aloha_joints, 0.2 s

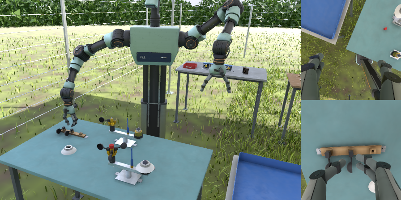R joints -44 64 83 70 -43 -80, 198 -584 84, 0 0 -100, 33 94 1, 24, tips 0 -21 145, 12 20 147, -12 20 146. L joints -21 136 122 121 -49 119, 411 361 452, 0 0 -100, 0 -100 0, 126, tips 0 75 145, 12 -74 147, -12 -74 147. Torso joints 929. Base. Camera 1724 59 885, -93 -4 -36, -5 100 2
[-0.368, 2.381, 2.126, 2.109, -0.848, 2.077, 1.00, 0.000, 0.075, 0.145, 0.012, -0.074, 0.147, -0.012, -0.074, 0.147, -0.763, 1.109, 1.454, 1.222, -0.757, -1.391, 0.19, 0.000, -0.021, 0.145, 0.012, 0.020, 0.147, -0.012, 0.020, 0.146, 0.929, 0.000, 0.000, 0.000]

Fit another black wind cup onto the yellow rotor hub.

[-0.368, 2.380, 2.126, 2.109, -0.848, 2.077, 1.00, 0.000, 0.075, 0.145, 0.012, -0.074, 0.147, -0.012, -0.074, 0.147, -0.716, 1.061, 1.427, 1.176, -0.791, -1.400, 0.19, 0.000, -0.021, 0.145, 0.012, 0.020, 0.146, -0.012, 0.020, 0.146, 0.929, 0.000, 0.000, 0.000]
